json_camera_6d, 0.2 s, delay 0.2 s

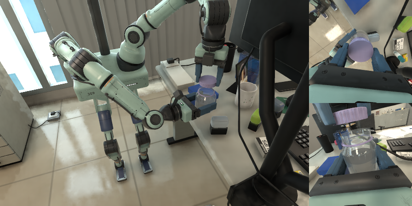R 196 -11 752, 91 -31 29, 42 55 -73, 72. L 190 -82 702, 7 78 63, 89 23 -39, 61. Camera 619, -7 -78 -63
{"right": {"position": [0.196, -0.011, 0.752], "rotation": [-0.068, -0.778, -0.624, 0.417, 0.546, -0.726], "gripper": 0.072}, "left": {"position": [0.190, -0.082, 0.702], "rotation": [0.448, -0.586, 0.675, 0.891, 0.234, -0.388], "gripper": 0.061}}

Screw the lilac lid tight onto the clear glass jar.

{"right": {"position": [0.200, -0.016, 0.757], "rotation": [-0.069, -0.778, -0.624, 0.432, 0.540, -0.722], "gripper": 0.062}, "left": {"position": [0.190, -0.082, 0.701], "rotation": [0.447, -0.586, 0.675, 0.891, 0.232, -0.389], "gripper": 0.050}}
